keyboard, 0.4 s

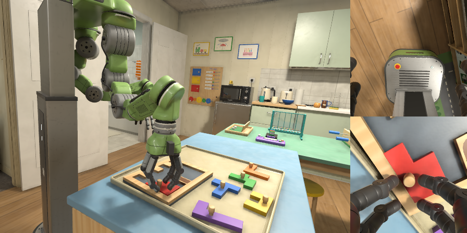R -18 280 507, 0 100 0, 91 0 41, 23, tips 18 -19 147, 18 20 147, -18 19 147, -18 -19 146. L -183 283 1237, 0 100 0, 66 0 -76, 126, tips 18 74 147, 18 -74 147, -18 -74 147, -18 74 147. Base. Camera 331, 1 17 99, 100 -7 0

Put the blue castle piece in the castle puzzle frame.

R> d17 r23 w3 e1 x1
